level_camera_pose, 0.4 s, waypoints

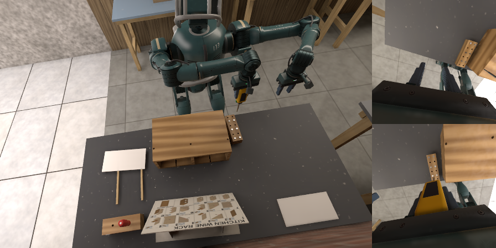R 202 745 557, 1 100 0, -98 1 -21, 42. L 420 789 596, 0 100 0, -98 0 -22, 44. Base. Camera 1105, -7 87 48, 100 8 0
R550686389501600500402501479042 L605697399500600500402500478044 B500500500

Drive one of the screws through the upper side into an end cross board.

R550686389501600500402501479032 B519535460
